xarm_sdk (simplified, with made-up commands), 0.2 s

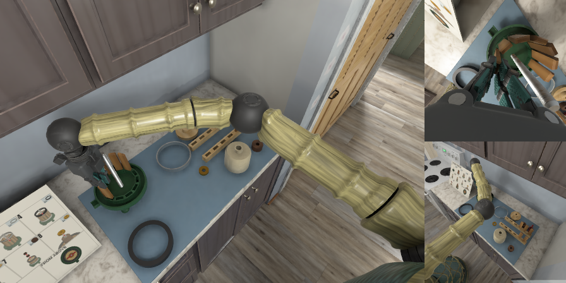R 876 142 221, -1 0 -100, 44 -90 -1, 9. Base. Camera 336 187 923, 42 -46 -78, -74 -68 0
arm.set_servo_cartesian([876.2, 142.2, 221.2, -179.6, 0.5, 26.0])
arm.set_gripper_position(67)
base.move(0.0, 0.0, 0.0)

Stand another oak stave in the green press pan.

arm.set_servo_cartesian([877.4, 142.3, 219.1, -179.3, 0.5, 26.0])
arm.set_gripper_position(0)
